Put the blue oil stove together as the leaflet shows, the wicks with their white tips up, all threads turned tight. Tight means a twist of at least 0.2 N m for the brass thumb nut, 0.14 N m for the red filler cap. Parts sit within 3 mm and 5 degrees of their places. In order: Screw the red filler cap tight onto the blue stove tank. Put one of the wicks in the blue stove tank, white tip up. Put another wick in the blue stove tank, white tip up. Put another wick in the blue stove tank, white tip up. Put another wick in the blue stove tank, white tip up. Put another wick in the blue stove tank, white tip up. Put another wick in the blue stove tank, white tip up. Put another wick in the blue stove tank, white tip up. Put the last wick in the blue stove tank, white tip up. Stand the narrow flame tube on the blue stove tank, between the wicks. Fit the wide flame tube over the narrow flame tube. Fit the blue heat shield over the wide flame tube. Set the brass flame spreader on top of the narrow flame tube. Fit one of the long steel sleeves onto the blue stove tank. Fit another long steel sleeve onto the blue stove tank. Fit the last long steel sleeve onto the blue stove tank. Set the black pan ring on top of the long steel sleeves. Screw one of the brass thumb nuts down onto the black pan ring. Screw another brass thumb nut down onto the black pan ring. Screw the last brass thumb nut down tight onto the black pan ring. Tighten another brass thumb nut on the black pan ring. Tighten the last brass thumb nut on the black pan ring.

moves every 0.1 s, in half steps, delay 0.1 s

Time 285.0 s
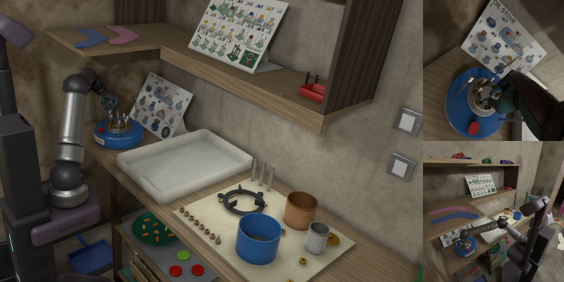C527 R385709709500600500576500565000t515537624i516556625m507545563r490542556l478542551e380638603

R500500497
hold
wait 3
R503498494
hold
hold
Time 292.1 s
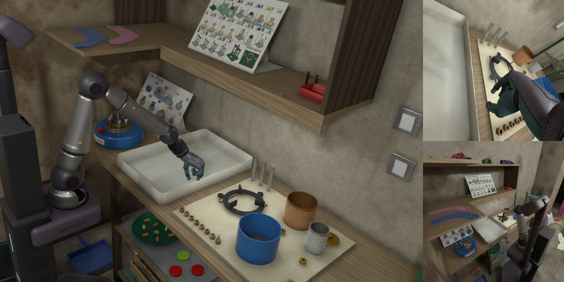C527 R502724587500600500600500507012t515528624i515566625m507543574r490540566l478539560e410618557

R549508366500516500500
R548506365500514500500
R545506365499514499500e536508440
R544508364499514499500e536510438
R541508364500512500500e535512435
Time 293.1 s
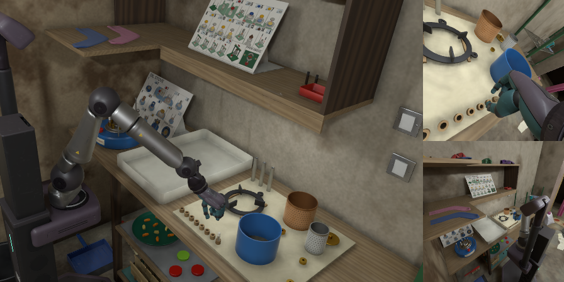C527 R523728530499600500599501487012t515528624i515566625m507543574r490540566l478539560e425623533

R526528454499504499500e534524474
R513534480
R503528494
hold
hold
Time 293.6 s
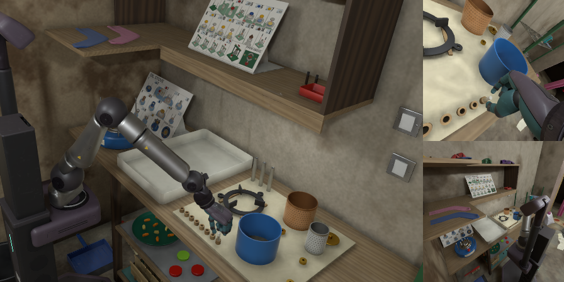C527 R529734519500600500599500484012t515528624i515566625m507543574r490540566l478539560e432628527

hold
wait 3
R497498503
R496498504
hold
hold
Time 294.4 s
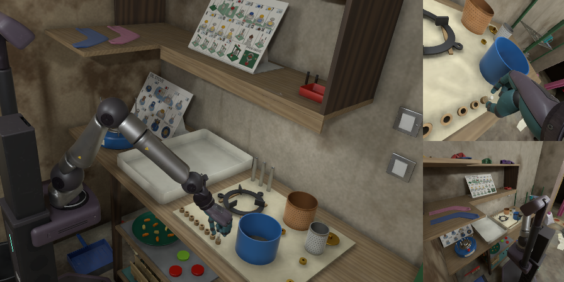C527 R528735519500600500599500484012t515528624i515566625m507543574r490540566l478539560e432628527

hold
Rt500505500i500495500
hold
Rt500505500i500494500
Rt500504500i501494500
Rt500504500i501494500
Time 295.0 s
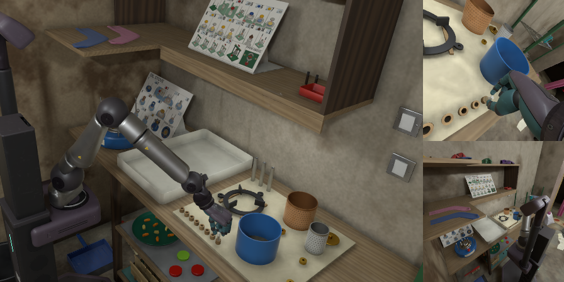C527 R528735519500600500599500484004t515533624i515561626m507543574r490540566l478539560e432628528

Rt500504500i501494500
Rt500501500i500498500
Rt501505498i501494497m499500499r500500499l501500499
Rt501509497i502490496m500500497r500500497l501500497
Rt501512496i502489496
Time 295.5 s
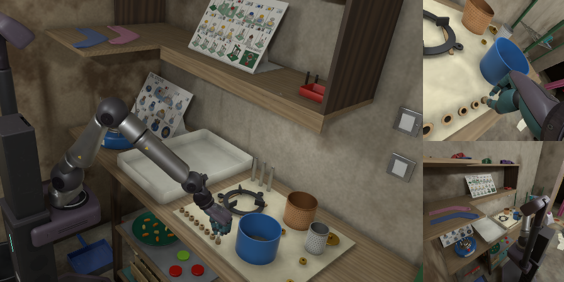C527 R528735519500600500599500484000t515535625i516556626m506543574r490540566l479539559e432628528

R499496499m500500497r500500497l501500497
R499480499m500500497r500500497l501501497
R496462502t502508498i501493498m500500497
R486450515500498500500t502505499i500496499m500500497r500500497l500500498
R475450534500494500500m500500497r499501498l500501499
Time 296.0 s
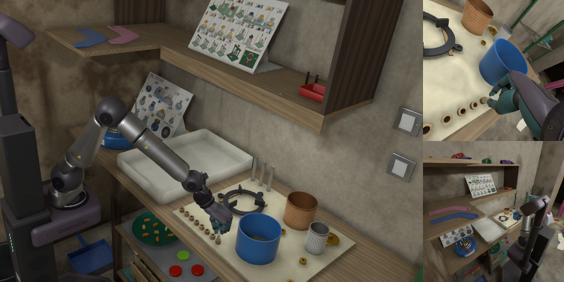C527 R528733519500600500599500484000t514536624i517555626m507543569r491540561l480540555e431627528

R466452567500488500500i500495498m500501498l499501499
R463450596500482500500
R460452618500478500500
R457454624500476500500
R456458628500474500500
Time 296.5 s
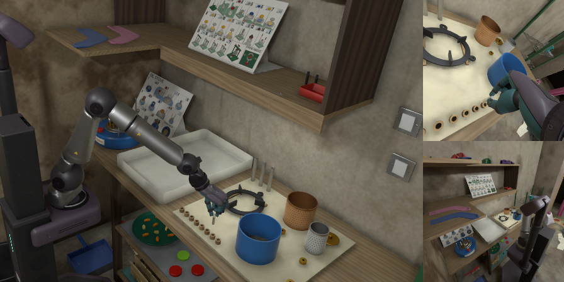C527 R522722534500600500600500493000t515536624i516556626m507544566r490541559l478541553e421621533

R453462628501474501500
R450464628501472501500
R449466627501472501500
R446468627500470500500
R445468626500468500500
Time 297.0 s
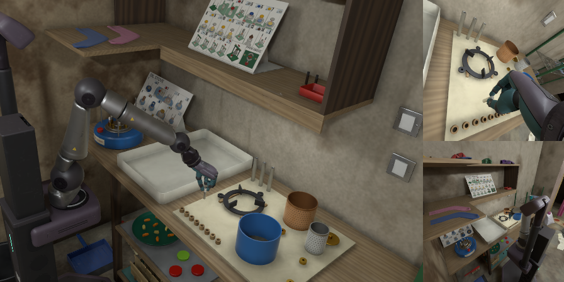C527 R512714561500600500599500513000t515536624i516556626m507545566r490541559l478541553e411617539

R443468624500468500500
R439470623501468501500
R436472623501466501500
R434474622501466501500
R433474620500464500500
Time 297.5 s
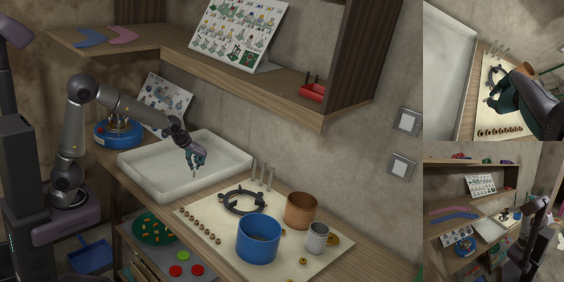C527 R500708589500600500593500536000t515536624i516556626m507545566r490541559l478541553e405615542

R429474619500464500500e492500503
R427474618500464500500e497500503
R426474616503466500500
R424476615503464500500
R420480614501464501500
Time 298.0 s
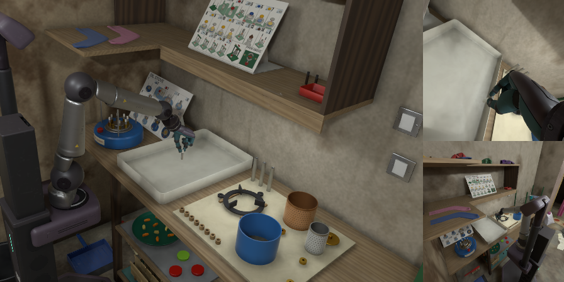C527 R485702614500600499581500559000t515536624i516556626m507545566r490541559l478541553e403615544

R418480612500464500500
R417480611500464500500
R414482608501464501500
R413482607501464501500
R408484606501464501500
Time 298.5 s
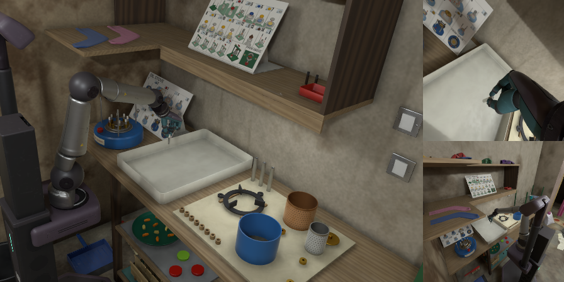C527 R468698639500600499562500578000t515536624i516556626m507545566r490541559l478541553e406616547

R407484604501464499500
R404488602500466500500e536516538
R404488602501466501500
R402490598501468501500
R401490596503468500500
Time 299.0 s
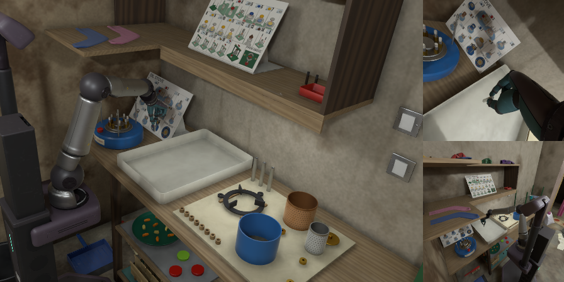C527 R448696662500600499539501592000t515536624i516556626m507545566r490541559l478541553e413619555

R395494594501468499500
R394496592500470500500
R393500589500470500500
R392502585501472501500
R387508581501472501500
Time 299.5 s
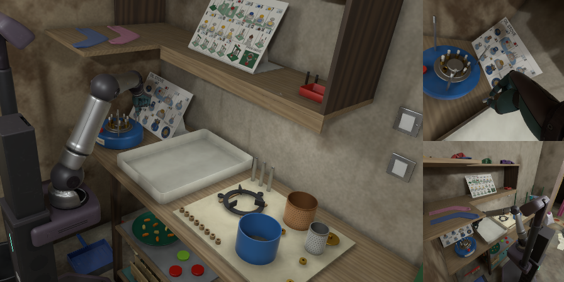C527 R426695683500600499517501599000t515536624i516556626m507545566r490541559l478541553e417624569

R386512577501474501500
R383524569501476501500
R386534559501478499500
R400546538503480500500
R422554520503484500500e493524540
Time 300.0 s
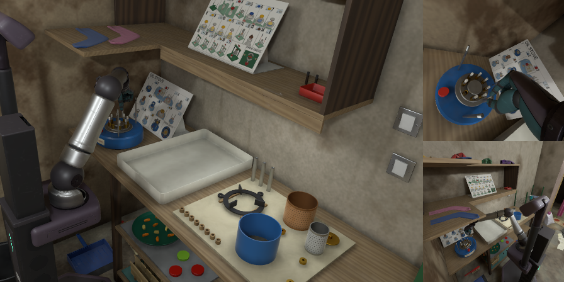C527 R401699700500600499498501600000t515536624i516556626m507545566r490541559l478541553e415631585

R452554502501490501500
R476550494500494500500
R491532492
hold
hold
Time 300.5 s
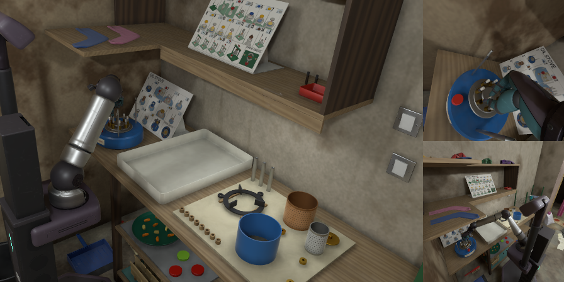C527 R391709702500600500490500599000t515536624i516556626m507545566r490541559l478541553e414634591

hold
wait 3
R501498496
hold
hold
hold
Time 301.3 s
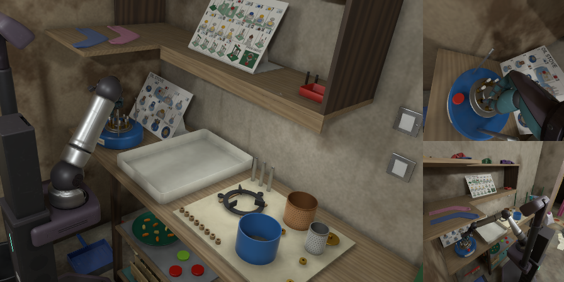C527 R391710702500600500490500599000t515536624i516556626m507545566r490541559l478541553e414634591

hold
R498500496
R497502497
R497506497
R499510499
R499512499
R500512497
R500510497
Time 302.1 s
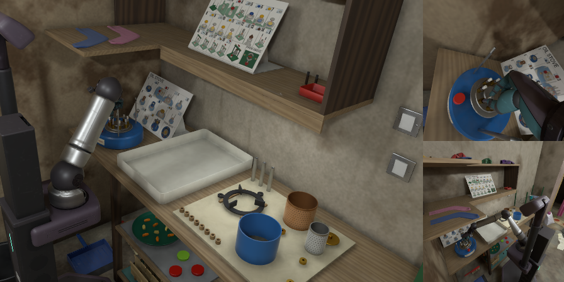C527 R390712702500600500490500599000t515536624i516556626m507545566r490541559l478541553e414635591

R500510497
R500510497
R500512497
R500512497
R500510497
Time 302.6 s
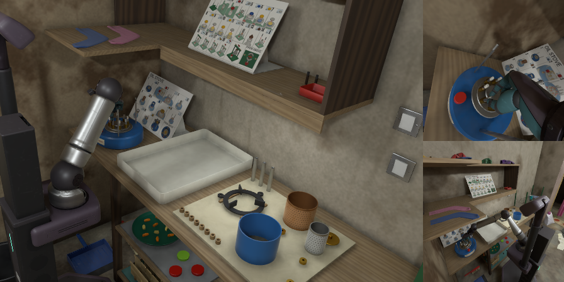C527 R390715702500600500490500599000t515536624i516556626m507545566r490541559l478541553e414635592

R500510497
R500510497
hold
hold
hold
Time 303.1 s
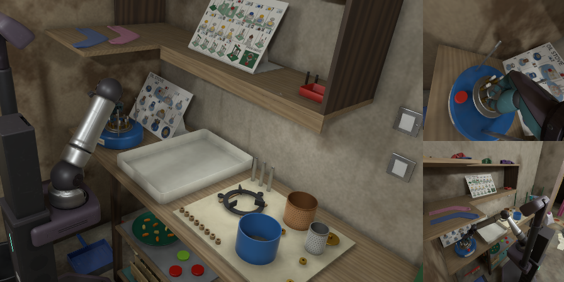C527 R390717702500600500490500599000t515536624i516556626m507545566r490541559l478541553e414636593

hold
Rt501503499i500498499
Rt500501500i500499500
Rt500498500i500502500
Rt500495500i500504500
Rt500493500i499508500m500500502r500500502l500500501
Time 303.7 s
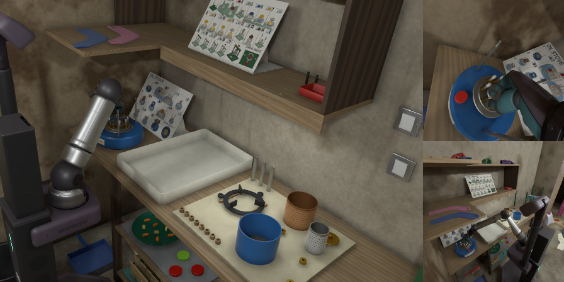C527 R390718702500600500490500599002t515534625i516557626m507545566r490541559l478541553e414636593

Rt500495500i499507500m500499505r500500503l501499504
Rt500498500i499504500r500500504
Rm500499504r500501503l501499504
R498492496m500500502r500500502
R495478493m500500502r500500502l500500502
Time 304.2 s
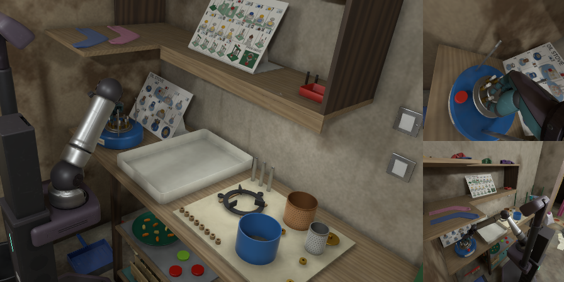C527 R390717702500600500490500599010t515529624i515564626m507543572r490541563l479539558e414636593

R488474486m500500502
R475478474r500499501l500500501
R456488459r500499501
R435494443
R424498432
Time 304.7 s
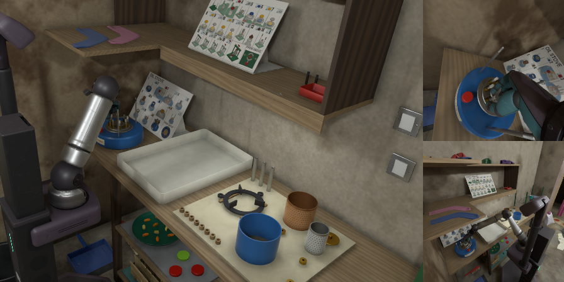C527 R385714697500600500490500599010t515529624i515565626m507543574r490540566l478539560e412632590

R416498426
R423498430
R437498442
R456498459
hold
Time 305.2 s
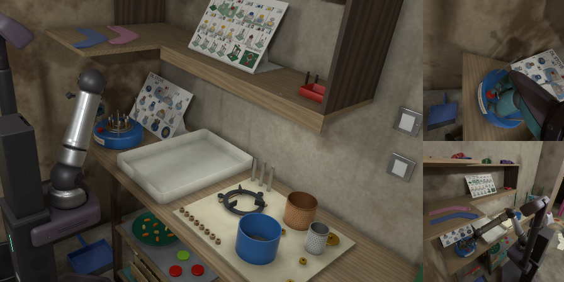C527 R369714684500600500490500599010t515529624i515565626m507543574r490540566l478539560e402624581

hold
hold
hold
B501497500
B504487500
R501498496 B507473501
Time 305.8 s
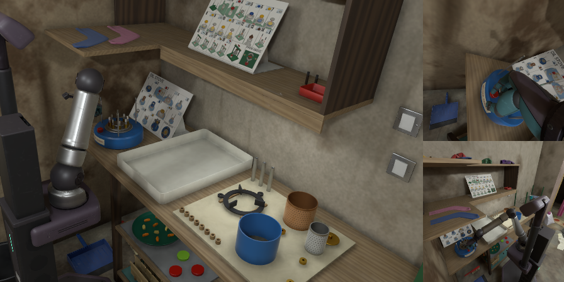C527 R368714682500600500490500599010t515529624i515565626m507543574r490540566l478539560e401623580

B511459501
B514449501
B516443501
B516441502
B516443502
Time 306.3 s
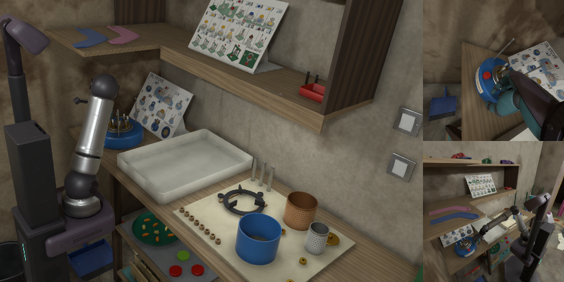C527 R386714669500600500490500599010t515529624i515565626m507543574r490540566l479539560e419623567

B514449501
B511459500
B508471500
B504485501
hold
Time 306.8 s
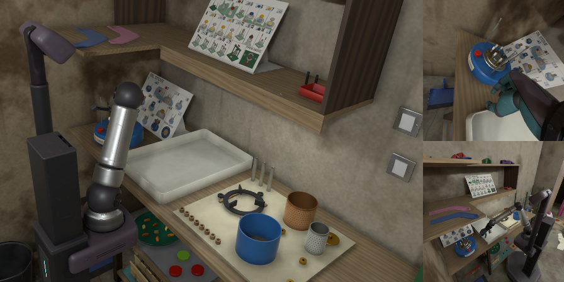C527 R408714655500600500489500599010t515529624i515565626m507543574r490540566l479539560e440623553

hold
hold
hold
hold
hold
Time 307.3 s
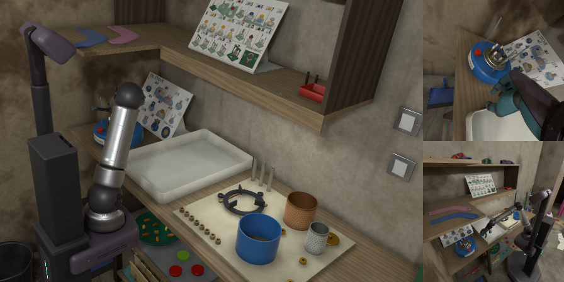C527 R407714654500600500489500599010t515529624i515565626m507543574r490540566l479539560e441623552

hold
R503496497t500499500
R515486490500502500500t500490500i500510500
R535474480500506500500
R567468464500510500500
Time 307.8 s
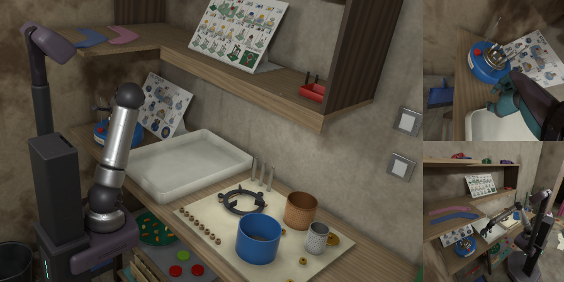C527 R408714654500600500489500599014t515526625i515567626m507543574r490540566l479539560e441623552

R595468451500514500500
R614474439500518500500
R622480436500520500500
R624484432500522500500
R624486432500524500500
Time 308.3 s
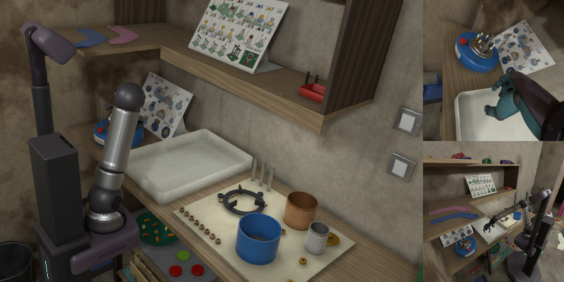C527 R428708644500600500500500600025t515519624i515574626m507543574r490540566l479539560e444618538

R624488432500524500500
R624490429500524500500
R624492429500526500500
R622492428499526499500
R622494428499528499500
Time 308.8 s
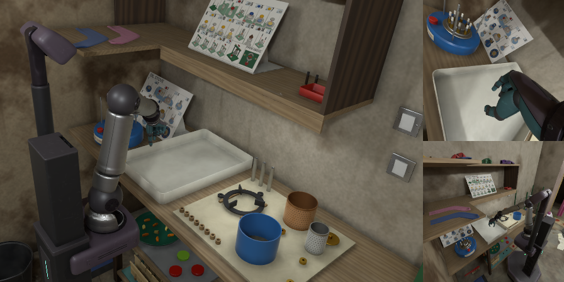C527 R454706630500600500518500598025t515519624i515574626m507543574r490540566l479539560e441615524

R623494426499528499500
R623496426500530500500
R622496425500530500500
R622496425500530500500
R620496424500530500500
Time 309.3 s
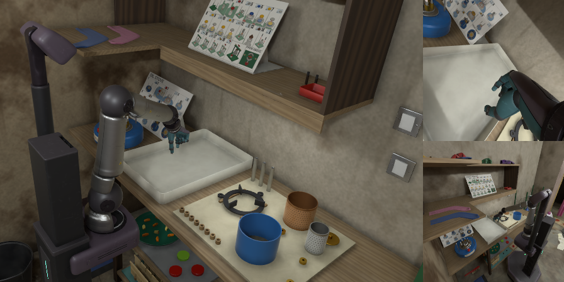C527 R481705615500600500538500592025t515519624i515574626m507543574r490540566l479539560e437614518

R620496424500530500500
R620496424499530499500
R620498424500532497500
R619498422500532497500
R619500422500532500500e538506494
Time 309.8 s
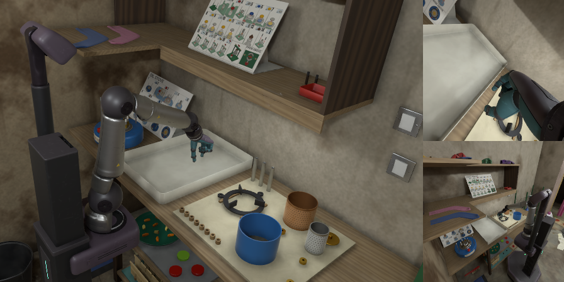C527 R507704599500600500558500582025t515519624i515574626m507543574r490540566l479539560e440614517

R619498422500532500500e544508494
R619500422500532500500e548510496
R618500421499532499500e547512497
R616502420499532499500
R616502420499530499500
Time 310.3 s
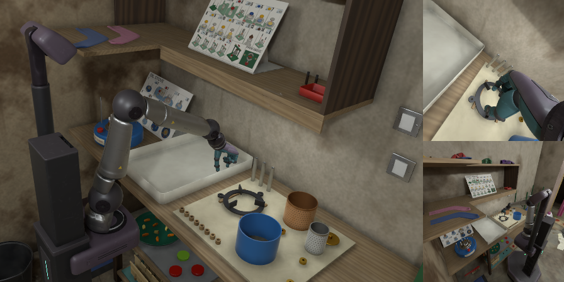C527 R533704583500600500576500566025t515519624i515574626m507543574r490540566l479539560e449616516

R616502420501530499500
R615502418501530499500
R615502418501530499500
R615502418499530499500
R615504418499528499500
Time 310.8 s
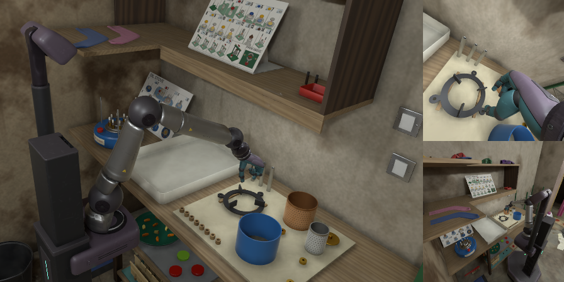C527 R558705566500600500588500547025t515519624i515574626m507543574r490540566l479539560e461620515

R613504417499528499500
R612506415500528500500
R612506415500526500500
R612508415500524497500
R612508415500524497500
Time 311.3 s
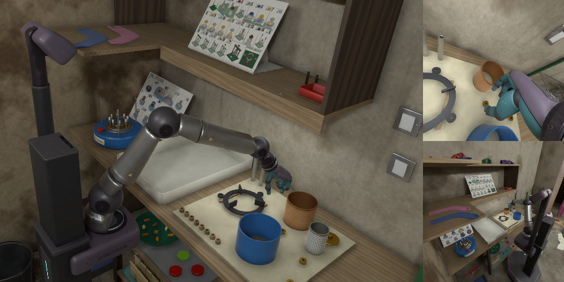C527 R583706548499600500596501528025t515519624i515574626m507543574r490540566l479539560e476628516

R609510416500524497500
R609512416499522499500
R606518416500520500500
R602522417500518500500
R583528432500516497500
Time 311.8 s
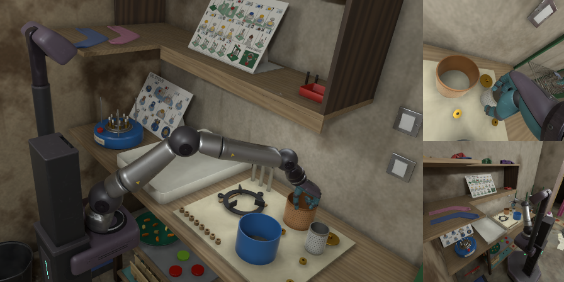C527 R607709530499600500599501511025t515519624i515574626m507543574r490540566l479539560e493643514

R559530451500512497500
R530520473
R512508487
R501500496
hold
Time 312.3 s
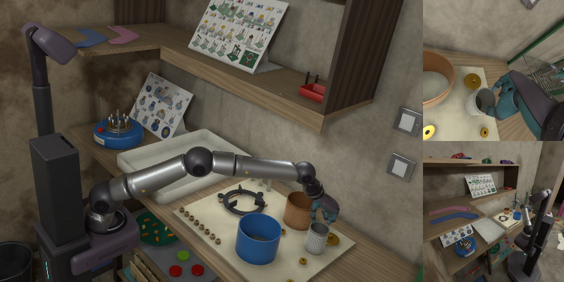C527 R619714520500600500600500503025t515519624i515574626m507543574r490540566l479539560e503658512

hold
hold
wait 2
R494496503
hold
hold
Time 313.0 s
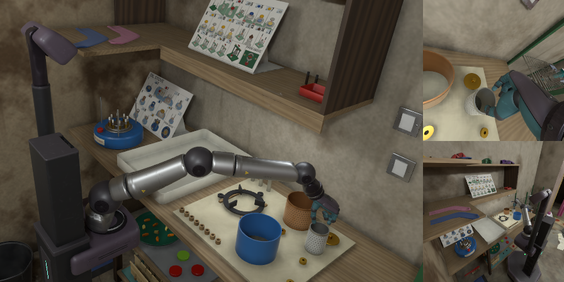C527 R619714520500600500600500503025t515519624i515574626m507543574r490540566l479539560e503658512

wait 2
Ri500501500m499500501
Rt500494501i501508501m499501510
Rt500483501i501519501m498508529
Rt500474499i504525499m498534545
Rt500476497i506521497m500554537
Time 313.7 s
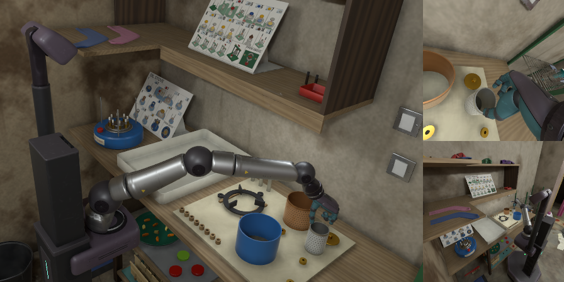C527 R619714521500600500600500503045t515508626i516589627m505547597r490540566l479539560e503657512

Ri507512497m501550519
Rt500493499i505505499m503530504
Rm501513500
hold
hold
